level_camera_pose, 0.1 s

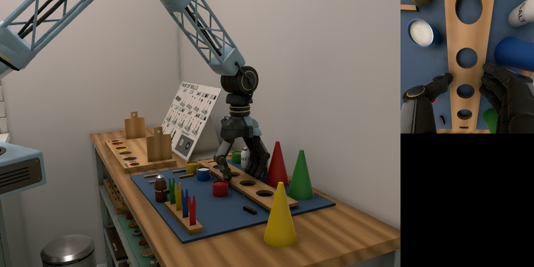R 109 366 1073, 0 100 1, 92 0 39, 64, tips 0 -45 176, 30 43 178, 0 43 178, -30 42 178. Base. Camera 411, -1 22 98, 100 4 0
R527591518500600501592500539064t500500500i500500500m500500500r500500500 B500500500

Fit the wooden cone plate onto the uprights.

R527592518499600501592500539060t500503500i500496500m500497500r500497501
